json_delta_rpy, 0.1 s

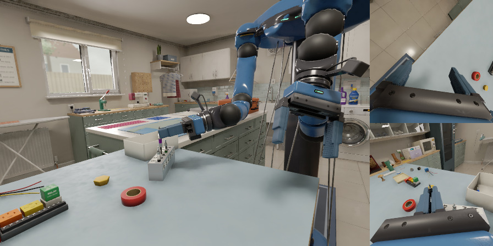R 675 174 135, 97 -14 -19, -14 -99 -2, 9. L 442 459 143, 42 27 -87, 87 -39 30, 94. Camera 775 722 256, -30 -94 -17, -95 31 -4

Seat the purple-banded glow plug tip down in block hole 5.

{"right": {"position": {"x": 0.1, "y": 1.1, "z": 0.4}, "rotation": {"roll": -0.4, "pitch": 0.0, "yaw": 0.0}, "grip": 0.00}}
